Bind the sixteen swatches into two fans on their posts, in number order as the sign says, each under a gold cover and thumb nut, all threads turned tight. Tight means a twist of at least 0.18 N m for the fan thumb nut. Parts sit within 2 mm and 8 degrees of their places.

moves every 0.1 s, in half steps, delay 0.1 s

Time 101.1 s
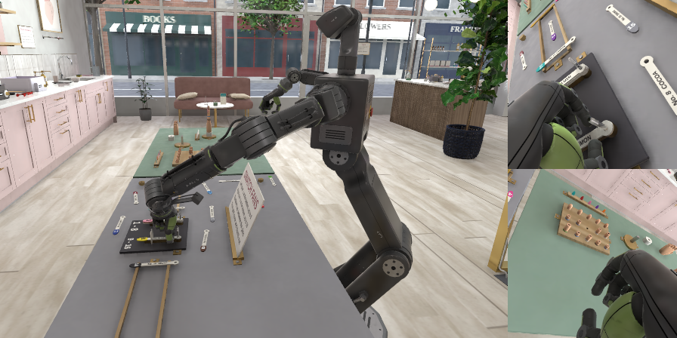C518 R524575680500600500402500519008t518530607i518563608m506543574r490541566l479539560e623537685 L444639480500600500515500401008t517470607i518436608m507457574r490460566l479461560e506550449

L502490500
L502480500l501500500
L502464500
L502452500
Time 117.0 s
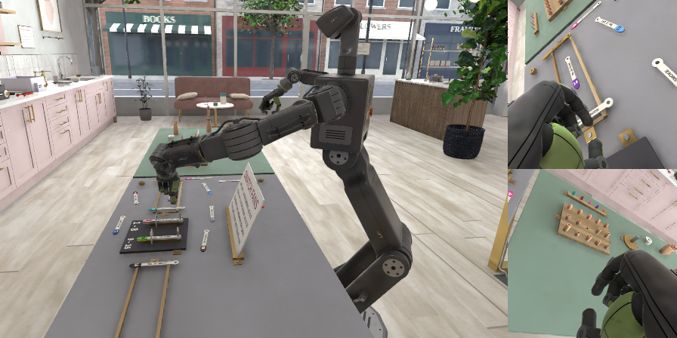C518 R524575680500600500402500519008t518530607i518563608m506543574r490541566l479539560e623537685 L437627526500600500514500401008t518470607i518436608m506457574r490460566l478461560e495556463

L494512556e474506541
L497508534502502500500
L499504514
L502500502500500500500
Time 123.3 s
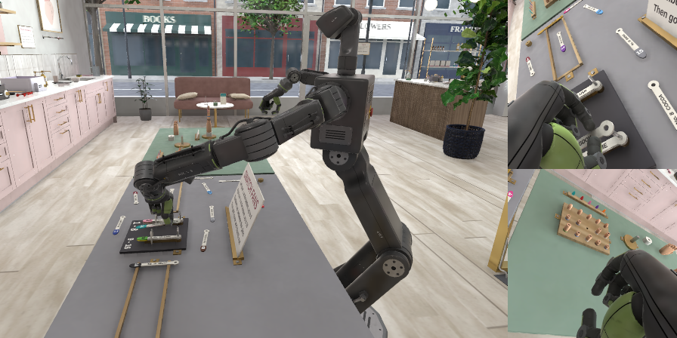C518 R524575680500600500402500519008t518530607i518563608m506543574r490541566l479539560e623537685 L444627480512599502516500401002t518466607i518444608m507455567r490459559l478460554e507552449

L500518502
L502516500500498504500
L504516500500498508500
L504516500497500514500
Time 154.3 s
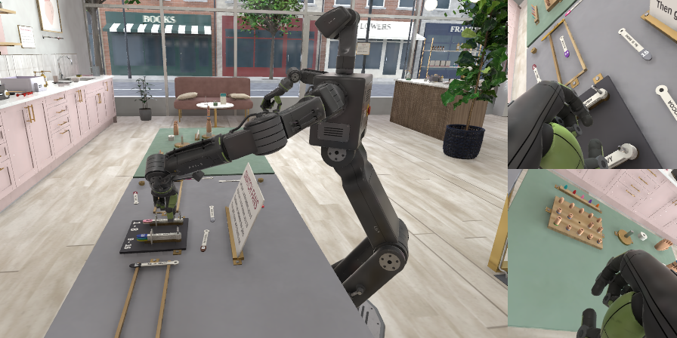C518 R526575690500600500402500520008t518530607i518563608m506543574r490541566l479539560e625537694 L444623489500600500515500401008t518469607i518437607m506457574r490460566l479461559e512548453

L508504608e481504515
L508506610e475506521
L508506610
L508506608
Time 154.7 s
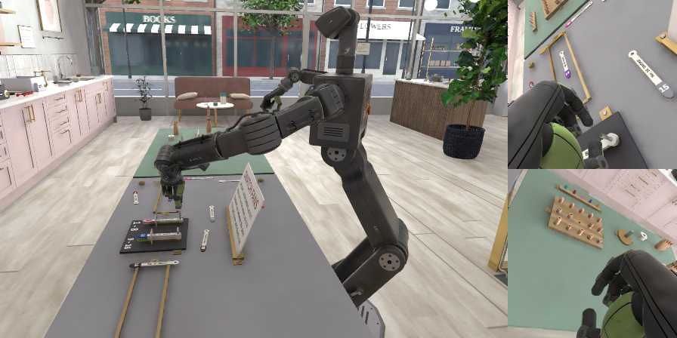C518 R526576690500600500402500520008t518530607i518563608m506543574r490541566l479539560e625537694 L445624513500600500515500401008t518469607i518437607m506457574r490460566l479461559e507550458

L510506610
L508506610
L508506610
L508506610e458512554
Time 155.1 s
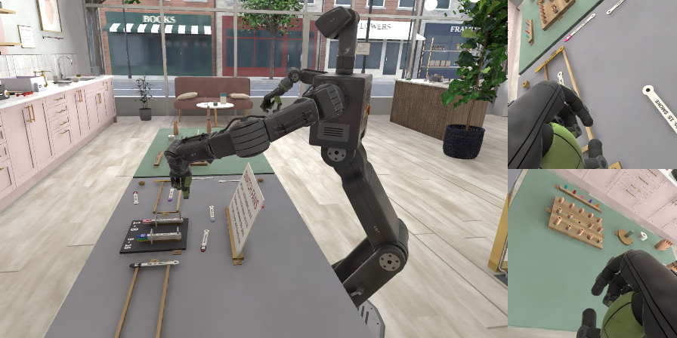C518 R526575690500600500402500520008t518530607i518563608m506543574r490541566l479539560e625537694 L447626536500600500515499401008t518469607i518437607m506457574r490460566l479461559e500555467

L508506608
L508506608
L508508608
L508506608
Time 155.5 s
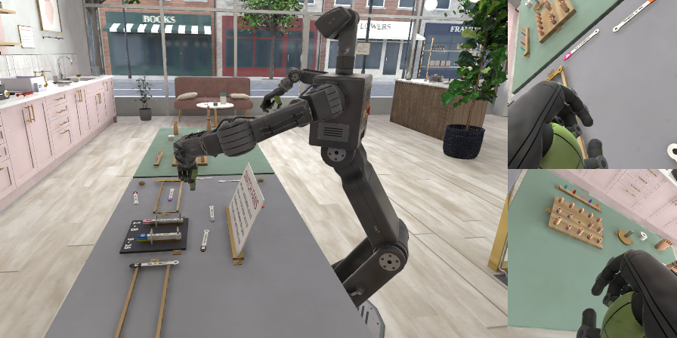C518 R526576690500600500402500520008t518530607i518563608m506543574r490541566l479539560e625537694 L448628560501600499515499401008t518469607i518437607m506457574r490460566l479461559e491558481

L508506608e467510583
L508506608e471508587
L506506608e477510591
L508508606e482514595
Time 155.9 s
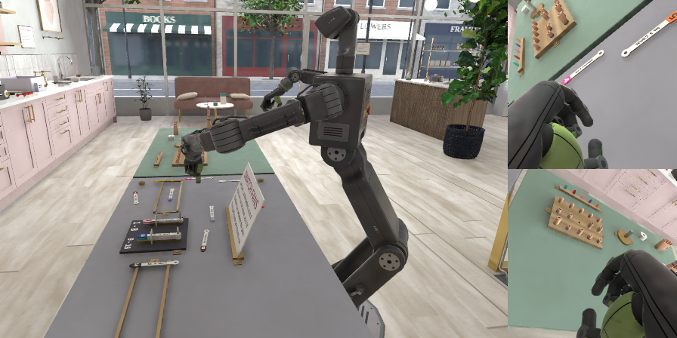C518 R526576690500600500402500520008t518530607i518563608m506543574r490541566l479539560e625537694 L449630584501600499515499401008t518469607i518437607m506457574r490460566l479461559e485560499

L508506608e488512600
L508506608e496512604
L508506606e504512606
L508504596e510510602
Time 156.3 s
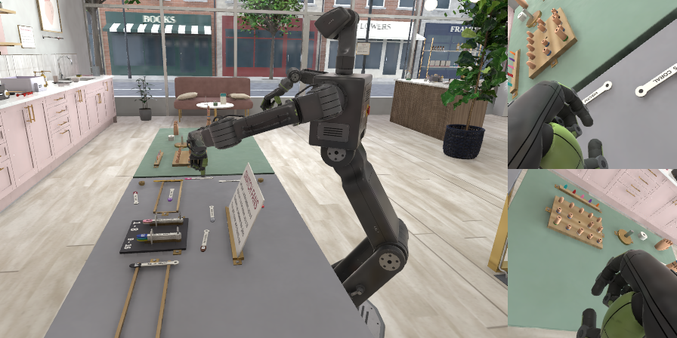C518 R526576690500600500402500520008t518530607i518563608m506543574r490541566l479539560e625537694 L451632608500600499515499401008t518469607i518437607m506457574r490460566l479461559e484563521

L507504580e515508589
L504502554
L503500532
L501498514
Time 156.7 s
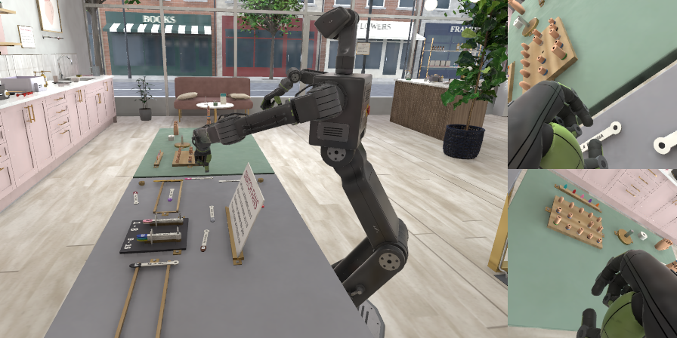C518 R526576690500600500402500520008t518530607i518563608m506543574r490541566l479539560e625537694 L452633624500600499515499401008t518469607i518437607m506457574r490460566l479461559e486564536

L502498502502502500500
hold
L502498498500500500500
hold
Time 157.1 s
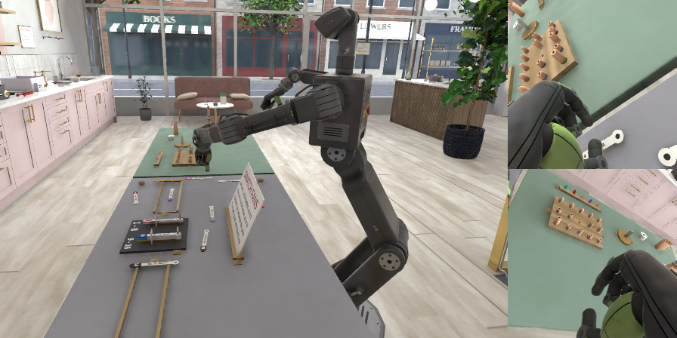C518 R526575690500600500402500520008t518530607i518563608m506543574r490541566l479539560e625537694 L452633625500600500514500401008t518469607i518437607m506457574r490460566l479461559e487564536

hold
hold
hold
L500496494
hold
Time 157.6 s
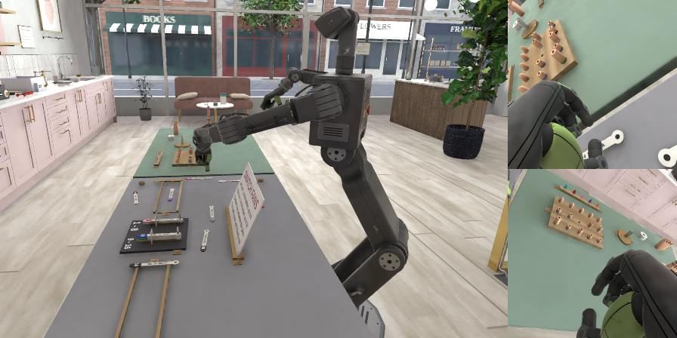C518 R526576690500600500402500520008t518530607i518563608m506543574r490541566l479539560e625537694 L452633625500600500514500401008t518469607i518437607m506457574r490460566l479461559e487564536

hold
hold
L500506496
L500516496
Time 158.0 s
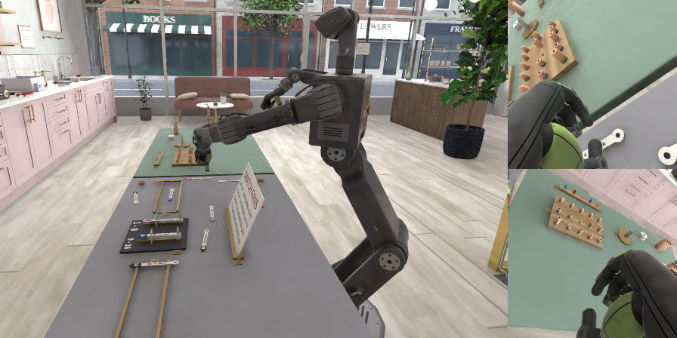C518 R526576690500600500402500520008t518530607i518563608m506543574r490541566l479539560e625537694 L452633625500600500514500401008t518469607i518437607m506457574r490460566l479461559e487565536

L498530496
L498538496
L500536496
L500526498
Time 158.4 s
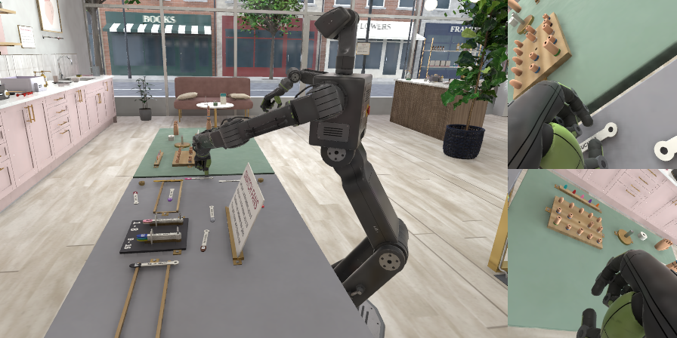C518 R526576690500600500402500520008t518530607i518563608m506543574r490541566l479539560e625537694 L451641625500600500514500401008t518469607i518437607m506457574r490460566l479461559e489569539

L500516496
L502508498
hold
hold
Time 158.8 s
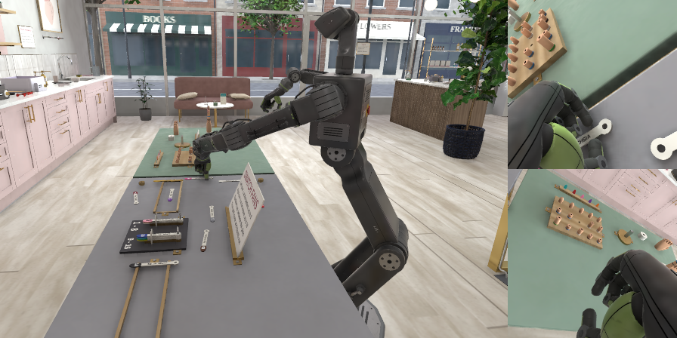C518 R526575690500600500402500520008t518530607i518563608m506543574r490541566l479539560e625537694 L451643625500600500514500401007t518469606i518437607m506457574r490460566l479461559e491570541

Lt500496500i500504501
hold
Lt500496500i500504501
Li501505500
Lt500498500i501505500
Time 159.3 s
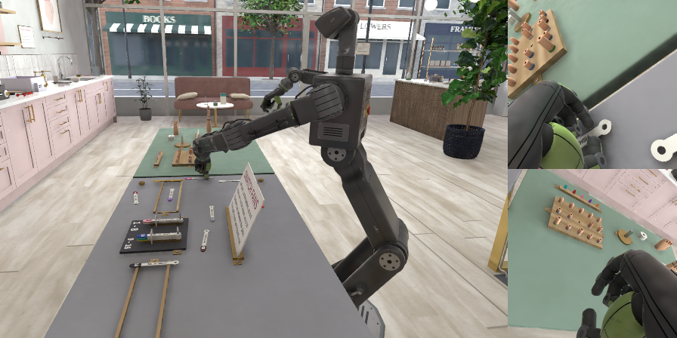C518 R526576690500600500402500520008t518530607i518563608m506543574r490541566l479539560e625537694 L451643625500600500514500401001t518465607i518441608m506457574r490460566l479461559e491570541

Lt500503500i500501500
Lt500500498i500502498m500500499r500500499l500500499
Lt500498498m500500497r500500497l500500497
Li500503499
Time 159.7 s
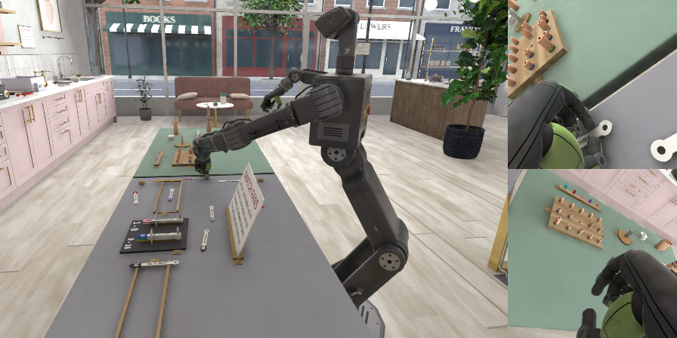C518 R526576690500600500402500520008t518530607i518563608m506543574r490541566l479539560e625537694 L451643625500600500514500401001t518466606i519443607m506457573r490460565l479461559e491570541

Lm500500497r500500497l501500497
Lm500500497r500500497l501499498
L500500496m500500497l500499498
Lm500500497r500499498
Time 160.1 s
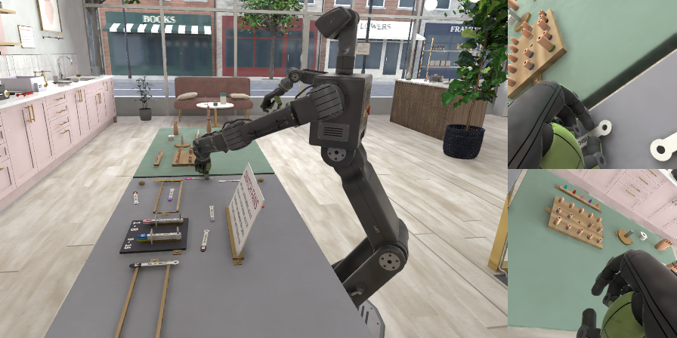C518 R526576690500600500402500520008t518530607i518563608m506543574r490541566l479539560e625537694 L451643625500600500514500401001t518466606i519443607m506456569r490460561l479460555e491570541

hold
L500496496
L500492496
L500484496
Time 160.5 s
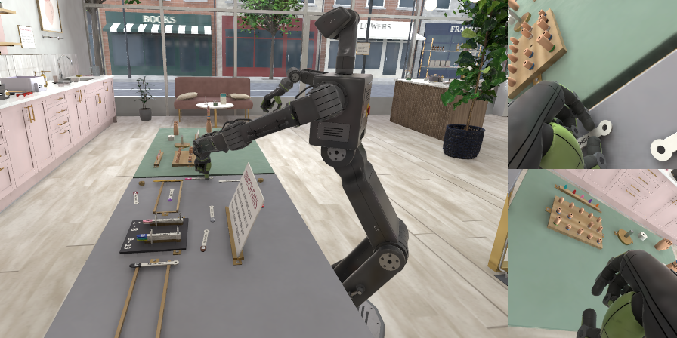C518 R526576690500600500402500520008t518530607i518563608m506543574r490541566l479539560e625537694 L451643625500600500514500401001t518466606i518443608m506456567r491459560l478460554e490570540

L502472496
L500460490r499499500
L499450478e479470465
L498448456e474466445
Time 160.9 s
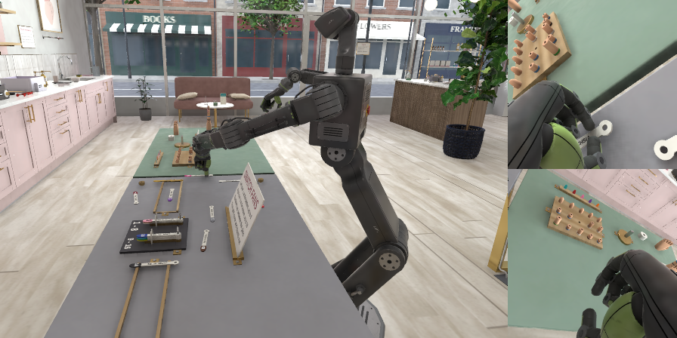C518 R526576690500600500402500520008t518530607i518563608m506543574r490541566l479539560e625537694 L451637624500600500514500401001t518466606i518443608m506456567r490459560l478460554e487566535

L496446436t500498499e475468425
L495450416e479472409
L491452406e485474405
L492458402e495478406
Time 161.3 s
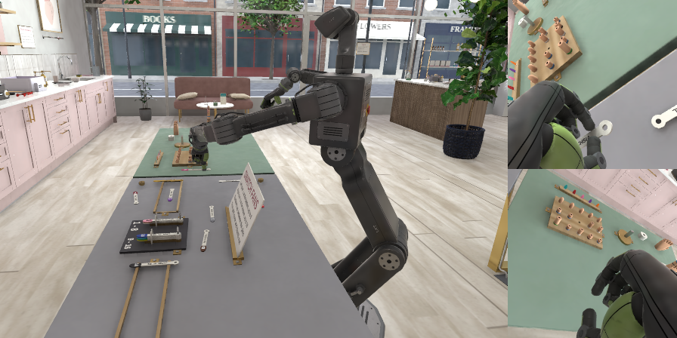C518 R526576690500600500402500520008t518530607i518563608m506543574r490541566l479539560e625537694 L449627609500600500514500401001t518466606i518443608m506456567r490459560l478460554e483559516

L492460398e501478408
L492468396e509478408
L492476396
L490486394
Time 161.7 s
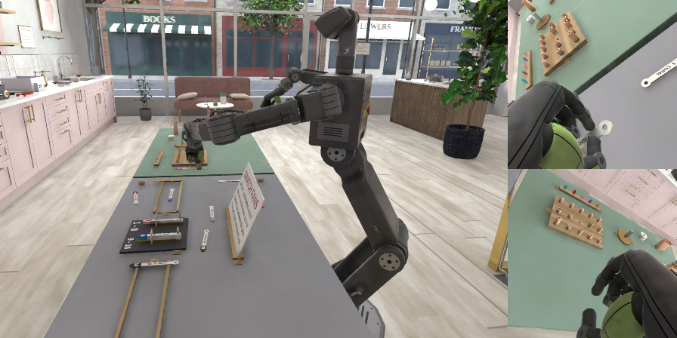C518 R526575690500600500402500520008t518530607i518563608m506543574r490541566l479539560e625536694 L447619588500600500514500401001t518466606i518443608m506456567r490459560l478460554e484555496

L492494392
L492496392
L492498390
L490498392e532488437
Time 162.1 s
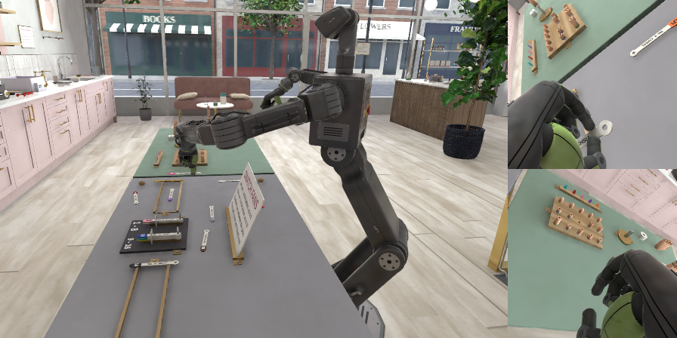C518 R526576690500600500402500520008t518530607i518563608m506543574r490541566l479539560e625537694 L445618565500600500514500401001t518466606i518443608m506456567r490459560l478460554e491554479

L490498392
L490498394
L492500392
L492498392500500498500
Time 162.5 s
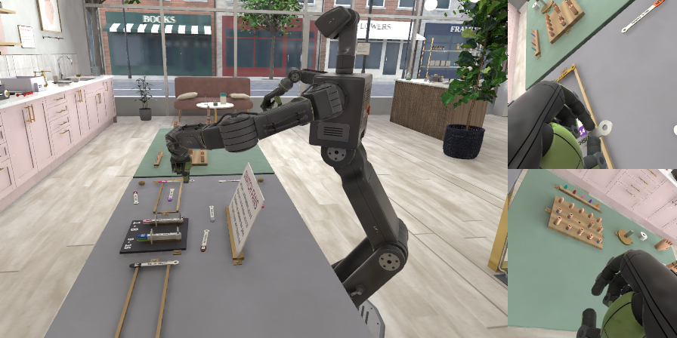C518 R526575690500600500402500520008t518530607i518563608m506543574r490541566l479539560e625536694 L443618541500600500514500401001t518466606i518443608m506456567r490459560l478460554e499552467

L490498392500500494500
L490502396500500492500
L490506402500500492500
L493512418500500492500e504496494
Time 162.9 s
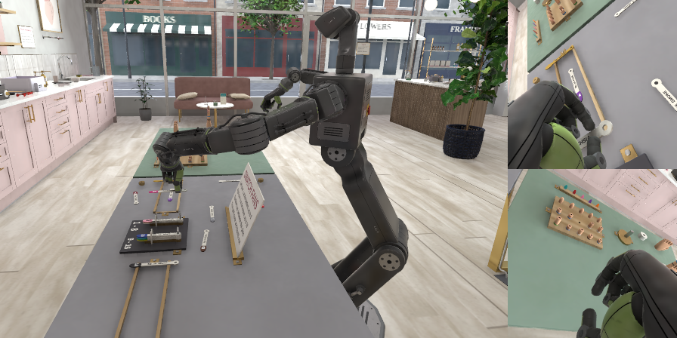C518 R526575690500600500402500520008t518530607i518563608m506543574r490541566l479539560e625536694 L441619519504600501514500401001t518466606i518443608m506456567r490459560l478460554e504551461

L494518440500500492500
L497520464500500492500
L501518484500500492500
hold
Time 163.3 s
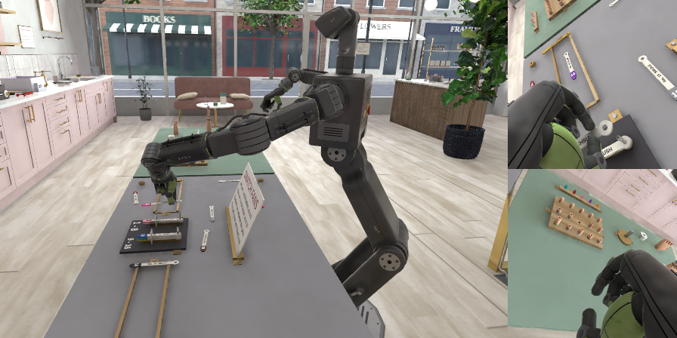C518 R526575690500600500402500520008t518530607i518563608m506543574r490541566l479539560e625537694 L440623507511599501514500401001t518466606i518443608m506456567r490459560l478460554e503552463

L502502500500500498500
L502498500
hold
hold
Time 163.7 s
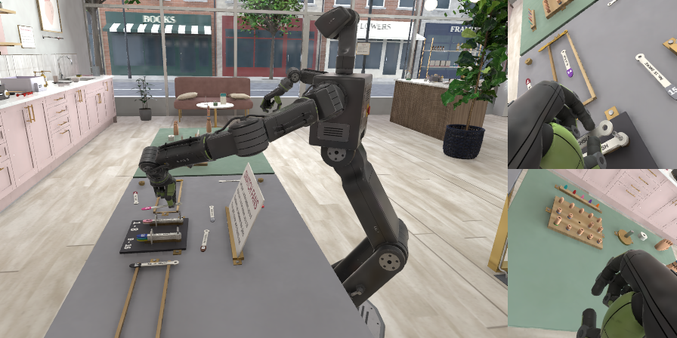C518 R526575690500600500402500520008t518530607i518563608m506543574r490541566l479539560e625537694 L440624507512599501514500401001t518466606i518443608m506456567r490459560l478460554e502553463

hold
hold
hold
L502498502
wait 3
L502504500
L502508500
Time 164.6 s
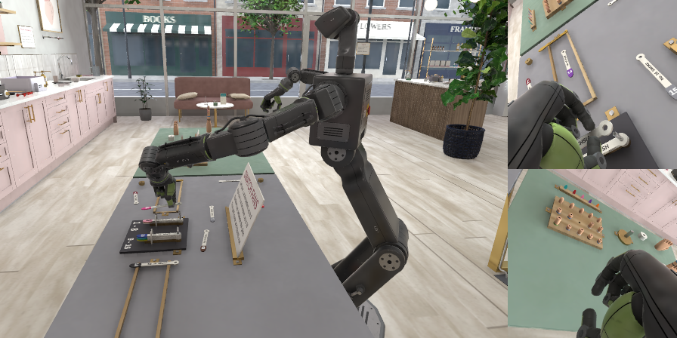C518 R526575690500600500402500520008t518530607i518563608m506543574r490541566l479539560e625537694 L440624507512599501514500401001t518466606i518443608m506456567r490459560l478460554e502553463

L502516500
L504520500
L504520500
L502518498
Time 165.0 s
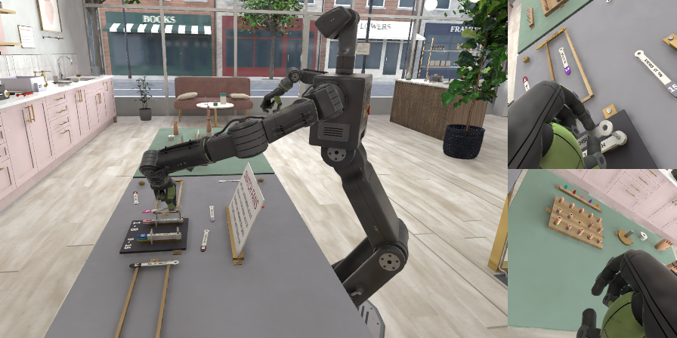C518 R526575690500600500402500520008t518530607i518563608m506543574r490541566l479539560e625537694 L440628507512599501514500401001t518466606i518443608m506456567r490459560l478460554e502555464

L502516498500500504500
L502516500500500508500
L502516500498500512500
L504518498497500516500
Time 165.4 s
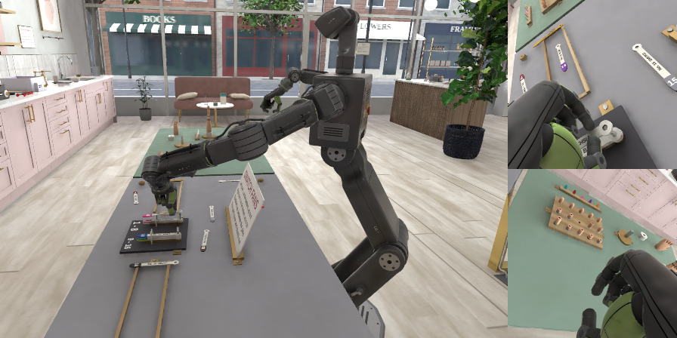C518 R526575690500600500402500520008t518530607i518563608m506543574r490541566l479539560e625537694 L440632507509600501514500401001t518466606i518443608m506456567r490459560l478460554e503556464

L504518500497500514500
L504518500500500508500
L500512500500500504500
L500506500t500499500i501502499
